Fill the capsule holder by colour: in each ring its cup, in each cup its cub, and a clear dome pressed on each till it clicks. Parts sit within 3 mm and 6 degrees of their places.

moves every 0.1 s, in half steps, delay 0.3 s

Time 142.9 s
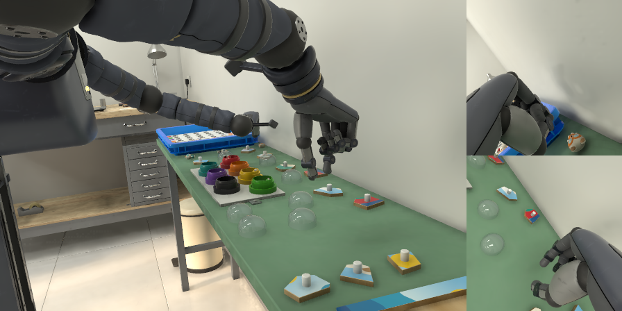C512 R532539396500600500574500567012t515528624i515566625m507544574r490541566l479539560e469479314 L518559607515570570486572432000t524456580i518454624m506456574r490460566l478461560e431517560

L509514502
L519528504e523506482
L526536505499502502500e532508477
L528532503
L517528500
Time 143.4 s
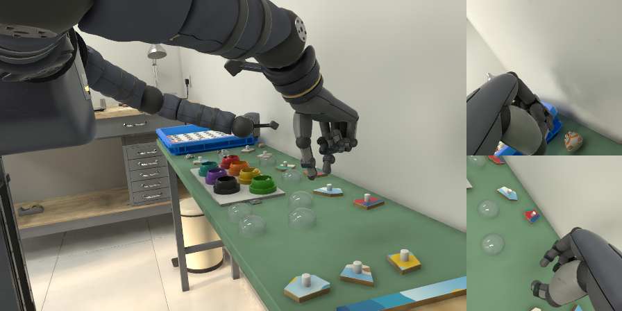C512 R532539396500600500574500567012t515528624i515566625m507544574r490541566l479539560e469479314 L520562608515570570486572432000t524456580i518454624m506456574r490460566l478461560e433518558

L506520499
L496514502
L493508502
L489504504496498502500
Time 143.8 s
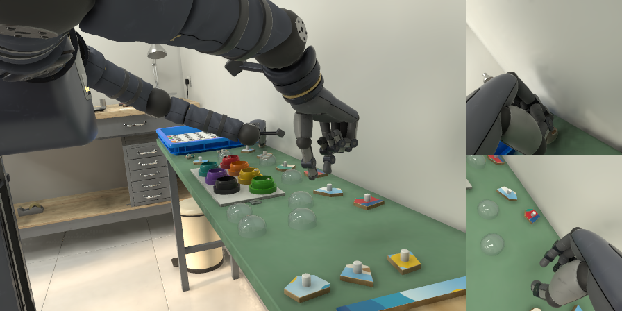C512 R532539396500600500574500567012t515528624i515566625m507544574r490541566l479539560e469479314 L524568608515570570485571432000t524456580i518454624m506456574r490460566l478461560e439521554

L488502503490498503500
L487500500489498504500
L486500499488496506500
L487500498488496506500
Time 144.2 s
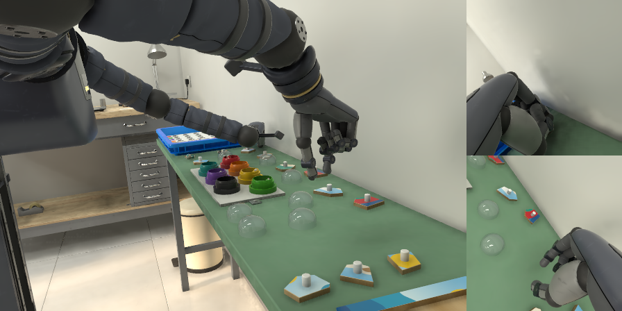C512 R532539396500600500574500567012t515528624i515566625m507544574r490541566l479539560e469479314 L522569609514572568485569429000t524456580i518454624m506456574r490460566l478461560e437521555

L488498496490498507500
L489498494491498506500
L489498494489496504500
L490498493488496506500
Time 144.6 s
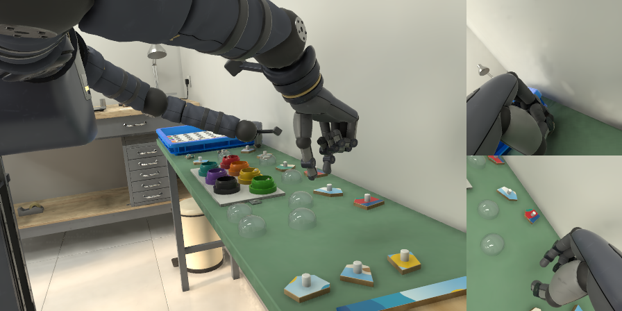C512 R532539396500600500574500567012t515528624i515566625m507544574r490541566l479539560e469479314 L519569608509578562483562423000t524456580i518454624m506456574r490460566l478461560e435519557

L493498492488498506500
L494498491488498506500
L496498489491498506500
L497498488491498506500
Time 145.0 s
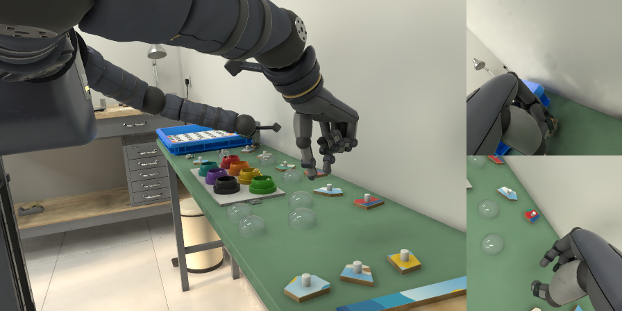C512 R532539396500600500574500567012t515528624i515566625m507544574r490541566l479539560e469479314 L517569606504583555483555418000t524456580i518454624m506456574r490460566l478461560e433518559

L498498489490498507500
L501498488488498506500
L502500487489498504500
hold
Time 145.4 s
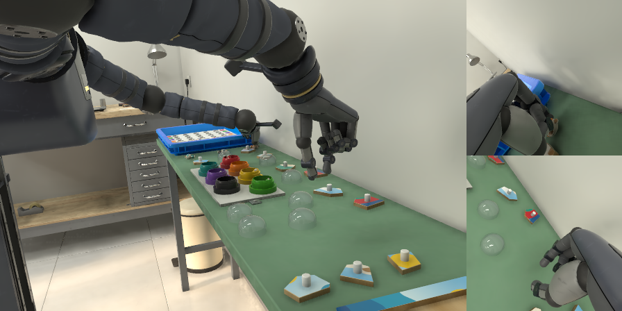C512 R532539396500600500574500567012t515528624i515566625m507544574r490541566l479539560e469479314 L516569604499587549482548414000t524456580i518454624m506456574r490460566l478461560e433517559

L501498498
L500492503499500502500
L499482504
L498468503
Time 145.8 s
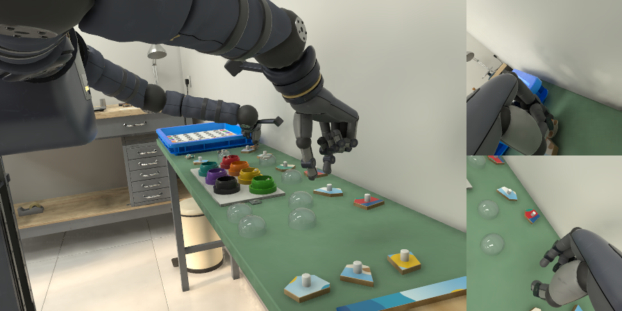C512 R532539396500600500574500567012t515528624i515566625m507544574r490541566l479539560e469479314 L516569602497590544481543412000t524456580i518454624m506456574r490460566l478461560e434517559

L500460500e495478514
L500470500
hold
R500500500
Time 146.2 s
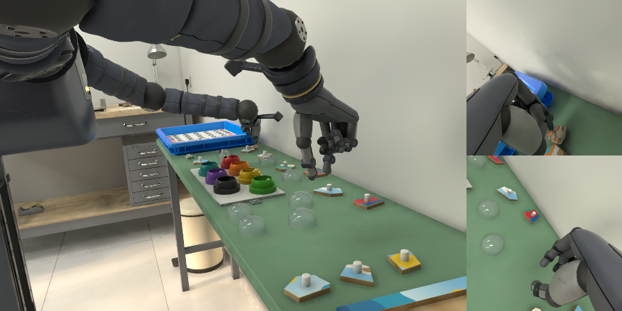C512 R532539396500600500574500567012t515528624i515566625m507544574r490541566l479539560e469479314 L516563602496590544481543411000t524456580i518454624m506456574r490460566l478461560e433514561

hold
L498498499
L491492496
L480486493498498503500
L462474487492496507500
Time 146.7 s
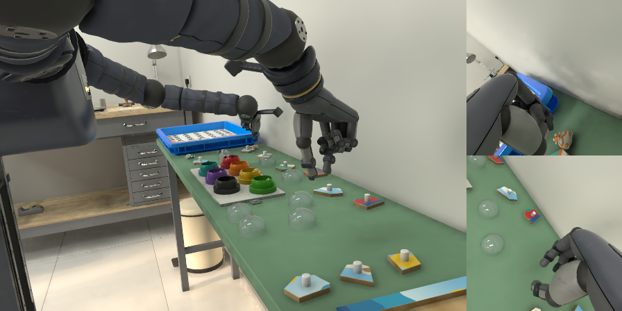C512 R532539396500600500574500567012t515528624i515566625m507544574r490541566l479539560e469479314 L516562602496590544481543412000t524456580i518454624m506456574r490460566l478461560e433513561

L444460478487494510500
L433454472486494512500
L433458472488494513500
L448468479490496510500
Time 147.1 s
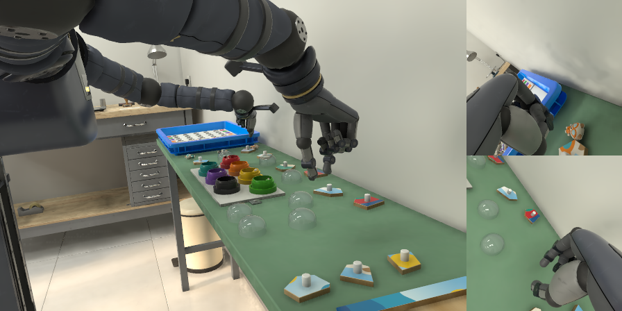C512 R532539396500600500574500567012t515528624i515566625m507544574r490541566l479539560e469479314 L509556599491592539482537409000t524456580i518454624m506456574r490460566l478461560e428511565

L468480486492498507500
L485490494496498505500
hold
hold
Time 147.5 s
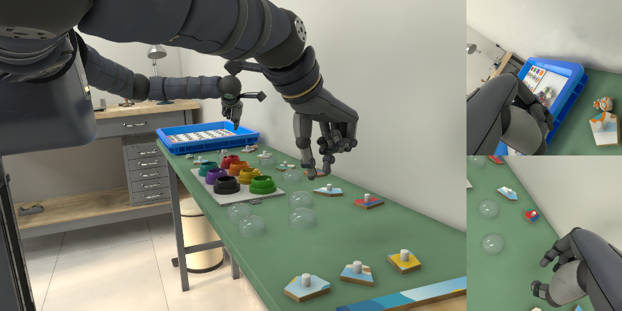C512 R532539396500600500574500567012t515528624i515566625m507544574r490541566l479539560e469479314 L497549594485593532482530406000t524456580i518454624m506456574r490460566l478461560e420507569

hold
Lt500500502i498495502
Lt499501515i497481504
Lt496517537i496465504
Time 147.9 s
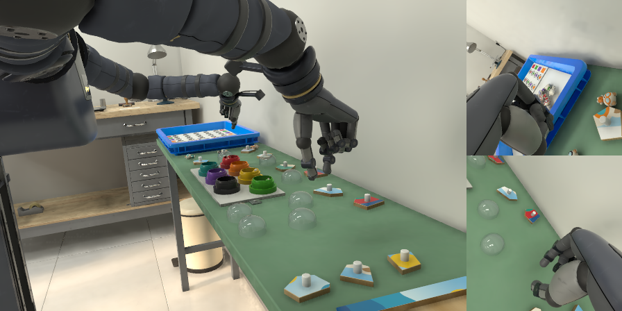C512 R532539396500600500574500567012t515528624i515566625m507544574r490541566l479539560e469479314 L497549594483593532482529406000t524456580i518454624m506456574r490460566l478461560e420507569

Lt493545540i498451499l501500500
Lt493550525i498464497
Lt496537506i501476495
Lt498517498
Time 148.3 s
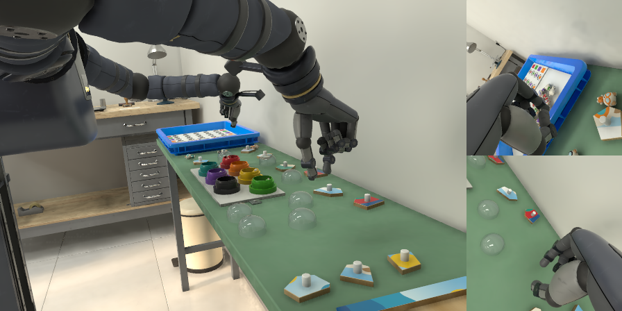C512 R532539396500600500574500567012t515528624i515566625m507544574r490541566l479539560e469479314 L497549594483593532482529406021t521474618i514418628m506456574r490460566l478461560e420507569

Lt499507498
Lt499503499i501497499
hold
hold
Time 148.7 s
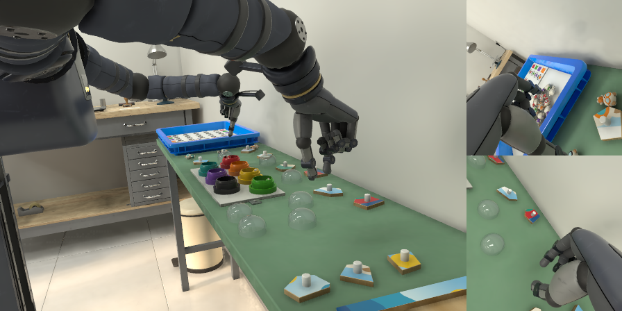C512 R532539396500600500574500567012t515528624i515566625m507544574r490541566l479539560e469479314 L497549594483593532482529406069t516511623i515397625m506456574r490460566l478461560e420507569

hold
L486504495496500502500t500491502i500503501
L470510487494498505500t500483502i500512501
L444516478490496510500t500484501i500512501e467494510
L421522468484496515500t500489500i500510500e455490513
L408526463481494518500t499490499i499509499e446488515
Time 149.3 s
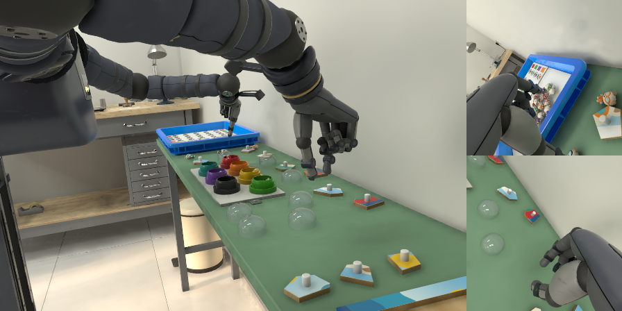C512 R532539396500600500574500567012t515528624i515566625m507544574r490541566l479539560e469479314 L495550593482594530482527405065t516508624i515399625m506456574r490460566l478461560e418507570

L405530460481494518500t499487500i499509500e446490512
L407530460480496517500t500488500i500510500e447486510
L415526463481496516500t500490500i500512500
L435520473485496514500t500491500i500512500
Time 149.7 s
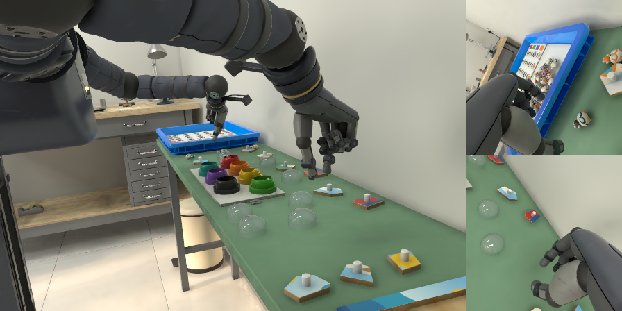C512 R532539396500600500574500567012t515528624i515566625m507544574r490541566l479539560e469479314 L477555586471594519483515403039t515490624i515415626m506456574r490460566l478461560e407505573

L459512481491498508500t500492500i500507500
L482506491t500498500i500507500
L494502498498500503500t500497500
Lt501494499i501509498m500500499l501500499
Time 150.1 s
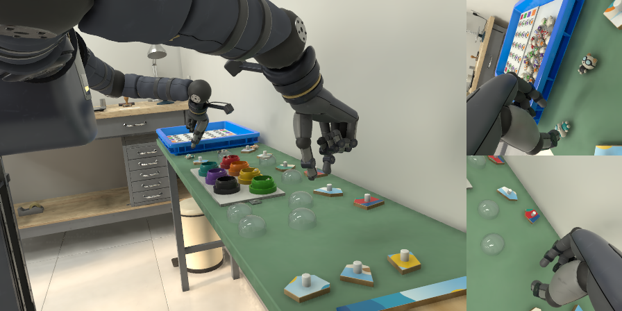C512 R532539396500600500574500567012t515528624i515566625m507544574r490541566l479539560e469479314 L461560579461592508484502401019t515477624i515429626m506457574r490460566l478461560e399503574

Lt500498500i500501500m500500501
L500502500i500499500m500500501
L500510500
L500522500
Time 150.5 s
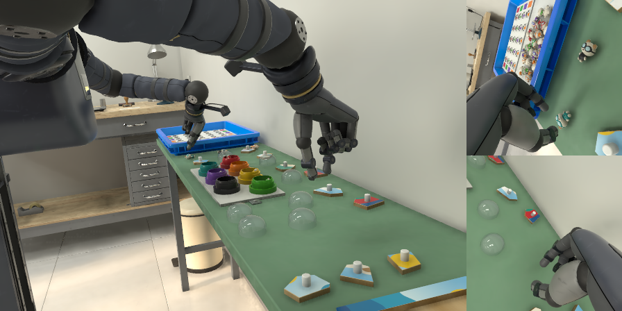C512 R532539396500600500574500567012t515528624i515566625m507544574r490541566l479539560e469479314 L459560578460591506484500401010t515472624i515437625m506457574r490460566l479461560e399502574

L502536501
L502542501501502498500
L500532500
L498518499
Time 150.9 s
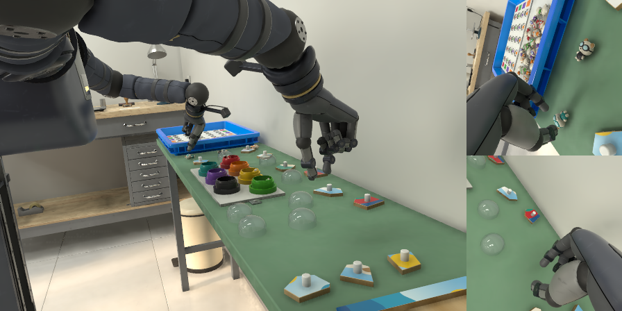C512 R532539396500600500574500567012t515528624i515566625m507544574r490541566l479539560e469479314 L459563578459591506484500401012t515473624i515434625m506457575r490460566l479461559e399504573

L500508500
L500502500
hold
hold
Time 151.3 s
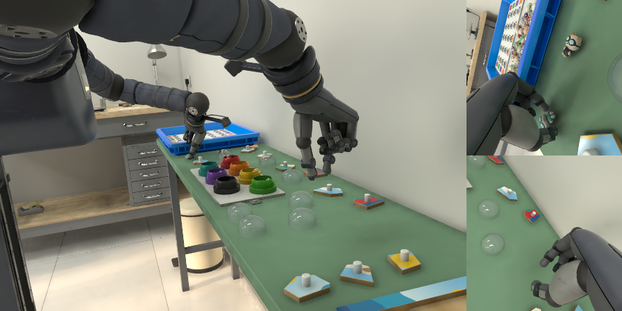C512 R532539396500600500574500567012t515528624i515566625m507544574r490541566l479539560e469479314 L460569578460591507484500401012t515473624i515434625m506457575r490460566l479461559e399506573

Lt500495500i500504500
Li500505500
Lt500494500i500505500
hold
Lt501496499i501505499m500500498r500499499
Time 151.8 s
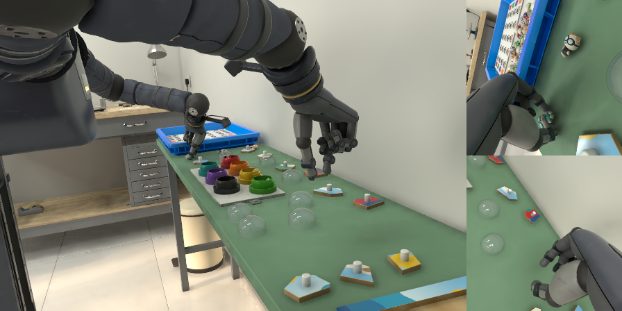C512 R532539396500600500574500567012t515528624i515566625m507544574r490541566l479539560e469479314 L460569578460591507484500401009t515471625i515436626m506457575r490460566l479461559e399506573

Lm500500497r500500498l500500498
Lt501494498i501506498m500500497r500500497
L500498500m500500497r500500497l500500497
L501492498m500500497
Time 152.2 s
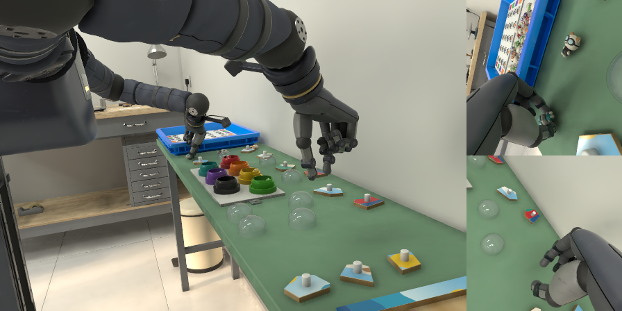C512 R532539396500600500574500567012t515528624i515566625m507544574r490541566l479539560e469479314 L460569578460591507484500401005t515468625i515438626m506457574r490460565l479461559e399506573

L502480494500504497500m500500497r500499498l500499498
L504472485498510493500
L506464472497518488500
L510462460495526484500
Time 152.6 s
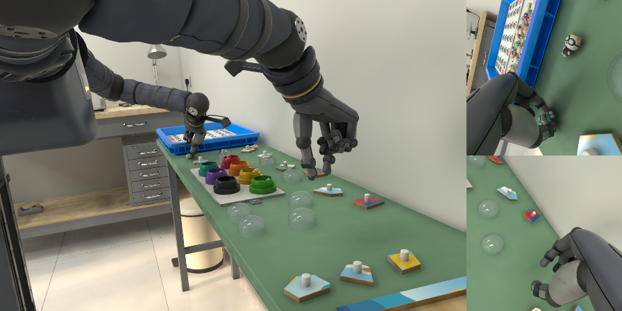C512 R532539396500600500574500567012t515528624i515566625m507544574r490541566l479539560e469479314 L460568578460592507483500401005t515467624i516439625m506456570r490460562l479461556e399505573

L512466454493530482500
L511472453492532481500
L511482453492532481500
L512490454492532481500
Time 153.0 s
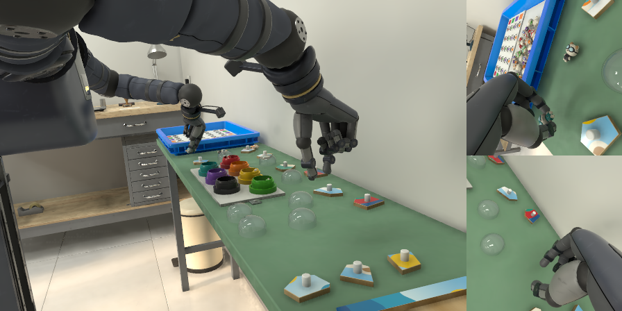C512 R532539396500600500574500567012t515528624i515566625m507544574r490541566l479539560e469479314 L462561571471595510468500405005t515467624i516439625m506456569r490459561l478460555e394500574

L512494454489532482500
L512494454486534482500
L512494454485534484500
L514494455485532484500
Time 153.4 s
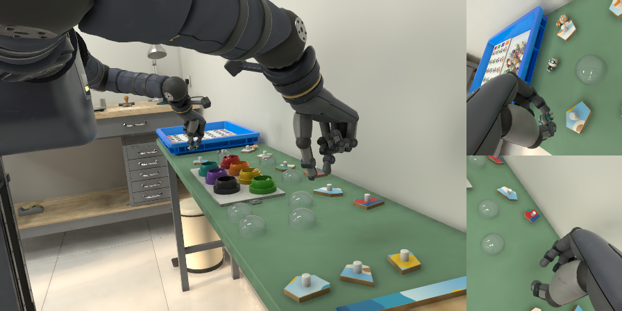C512 R532539396500600500574500567012t515528624i515566625m507544574r490541566l479539560e469479314 L465558561487599509446501416005t515467624i516439625m506456569r490459561l478460555e387495575

L514494455485532484500
L513496457484532485500
L513496457482532487500
L513496457481532488500
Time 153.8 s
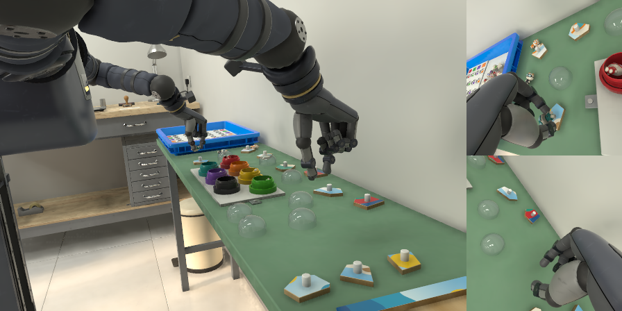C512 R532539396500600500574500567012t515528624i515566625m507544574r490541566l479539560e469479314 L468556551500600500427500431005t515467624i516439625m506456569r490459561l478460555e381490575

L515494456481532488500
L515494456481532488500m500500499r500499499
L515496456482532491500t500495499
L515496456480534493500
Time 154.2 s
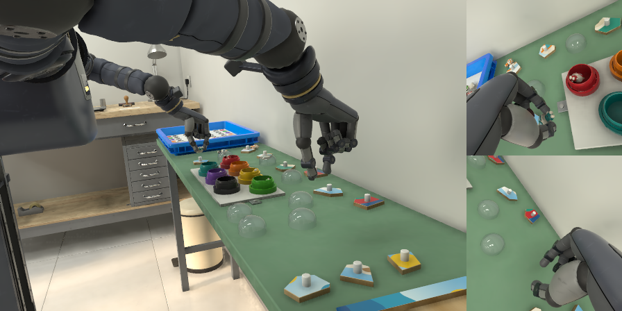C512 R532539396500600500574500567012t515528624i515566625m507544574r490541566l479539560e469479314 L471555541507599486413500451005t515467624i516439625m506456568r490459561l478460555e378486574

L518496456479534494500
L517496458478532496500
L516496459478530496500
L516496462481528496500
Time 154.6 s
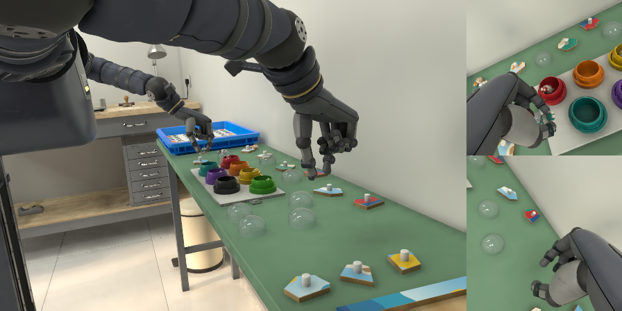C512 R532539396500600500574500567012t515528624i515566625m507544574r490541566l479539560e469479314 L475554531508595471403500474004t515467624i516440625m507456568r490458560l478460555e378487574

L513496470487522498500
L507498480490516500500
L502498491
hold
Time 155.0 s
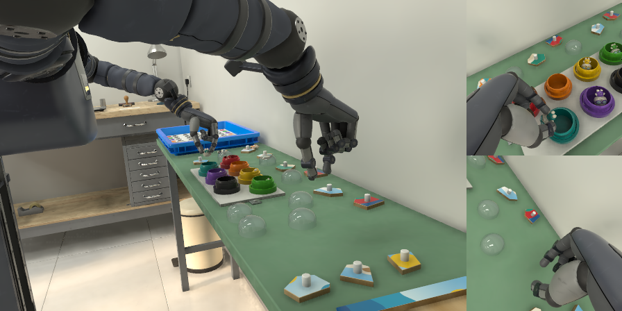C512 R532539396500600500574500567012t515528624i515566625m507544574r490541566l479539560e469479314 L478553522502590456400500495004t515467624i516440625m507456568r490458560l478460555e382491575

L500500500
hold
hold
L500506500
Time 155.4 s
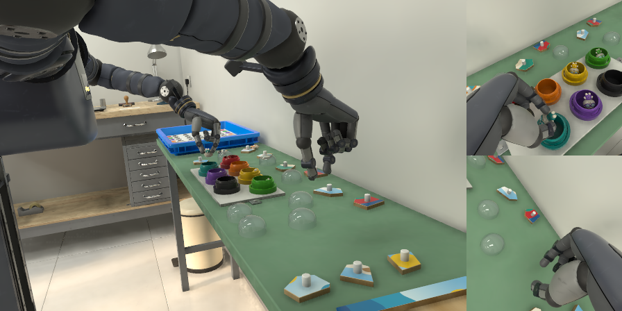C512 R532539396500600500574500567012t515528624i515566625m507544574r490541566l479539560e469479314 L478553520500588453400500500004t515467624i516440625m507456568r490458560l478460555e383492575

L499512502
L499520502
L500526503
L500526500
L500520500
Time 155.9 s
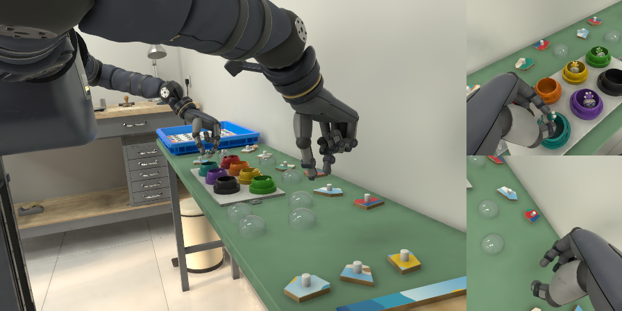C512 R532539396500600500574500567012t515528624i515566625m507544574r490541566l479539560e469479314 L478555520500588453400500500004t515467624i516440625m507456568r490458560l478460555e384493575

L500512500
L500508500t501497499i500503499
Lt500499500i500501500
Lt500501500i500499500
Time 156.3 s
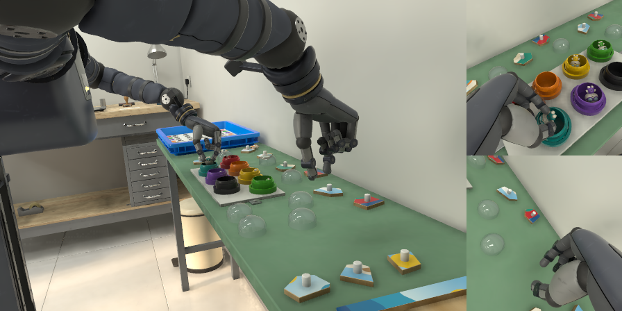C512 R532539396500600500574500567012t515528624i515566625m507544574r490541566l479539560e469479314 L479560520500588453400500500004t515467624i516440625m507456568r490458560l478460555e384494575

Lt500502500i500498500
Lt500503500i500496500
Lt500503500
Lm500500502r500500502l500500501
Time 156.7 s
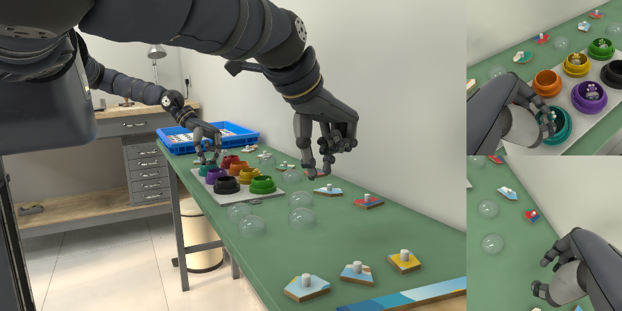C512 R532539396500600500574500567012t515528624i515566625m507544574r490541566l479539560e469479314 L479561520500588453400500500005t515468624i516439625m507456568r490458560l478460555e385495575

Lt500502500
Lt500502500
L500492500t500503500
L500486500
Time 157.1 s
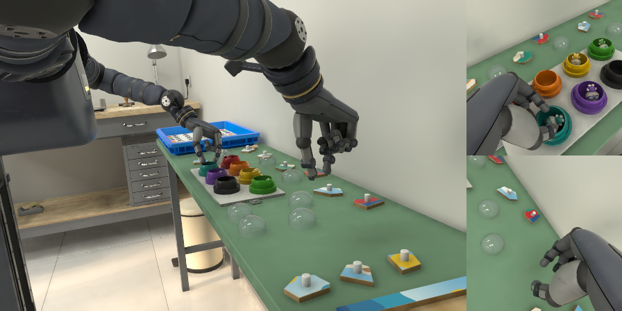C512 R532539396500600500574500567012t515528624i515566625m507544574r490541566l479539560e469479314 L479560520500588453400500500009t515470624i516436625m507456569r490458561l478460556e384495575

L500488500t500501500m500500501r500501501l500500501
Lm500500502r500500502l500500502
Lt500499500l501501502
Li499500500m500500502r500500502l501501502
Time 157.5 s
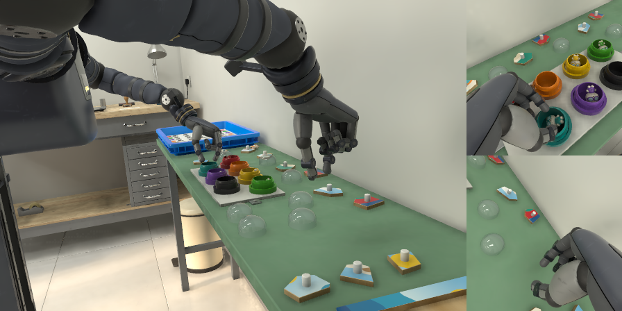C512 R532539396500600500574500567012t515528624i515566625m507544574r490541566l479539560e469479314 L478559520500588453400500500012t515473624i516435625m507456570r490458562l478460556e384494575

Lm500500502
L500496503503502500500m500500502l500500501
L501494508503506500500t500501500i500499500m500500502r500501501
L502492521507516500500
L503494532511524498500
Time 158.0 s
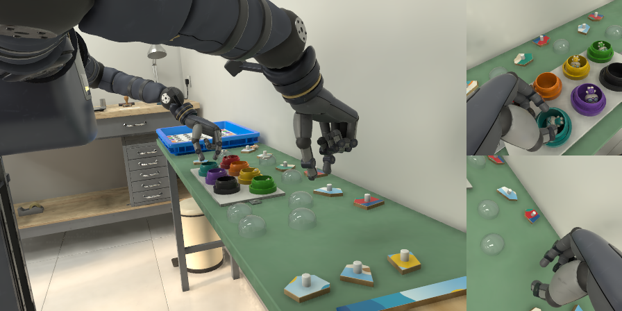C512 R532539396500600500574500567012t515528624i515566625m507544574r490541566l479539560e469479314 L479558520500588453400500500011t515472624i515435625m507457572r490459565l479461559e384494575

L505496539514530498500
L505498544514534498500
L503498545515534496500e516498502
L505500546516534495500
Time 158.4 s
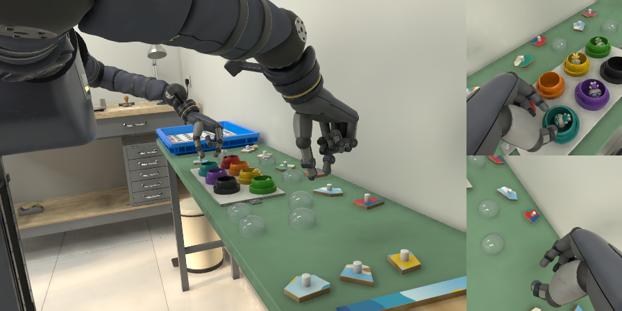C512 R532539396500600500574500567012t515528624i515566625m507544574r490541566l479539560e469479314 L479557525495591459401500513013t515473624i515434625m507457574r490460566l479461559e385494575

L503500545516534495500
L502500544515536494500
L503500545514536491500
L505500546514534491500
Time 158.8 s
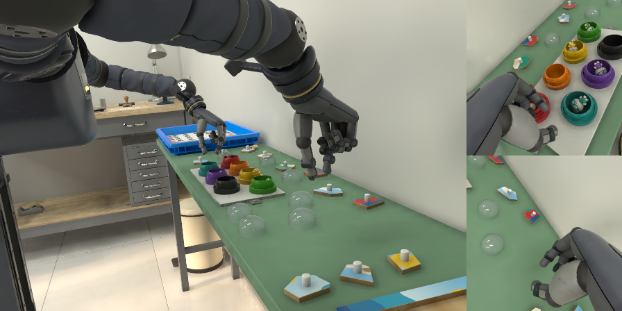C512 R532539396500600500574500567012t515528624i515566625m507544574r490541566l479539560e469479314 L480557536489595472407500538013t515473624i515434625m507457574r490460566l479461559e388494575

L503500545514534491500
L502500544513534490500
L501500546513534490500
L501500546511534488500
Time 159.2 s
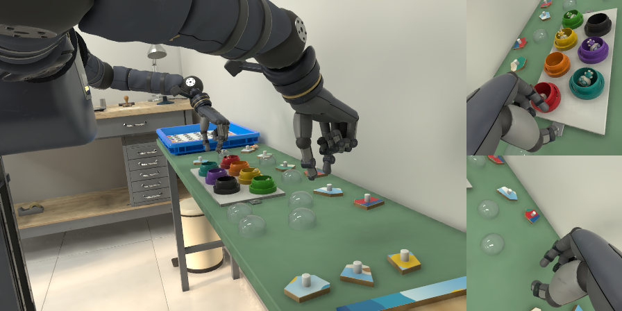C512 R532539396500600500574500567012t515528624i515566625m507544574r490541566l479539560e469479314 L481557546489598485420500560013t515473624i515434625m507457574r490460566l479461559e391496575

L502500547512534487500
L502500547511534486500
L501500546508534486500
L501500546508534486500
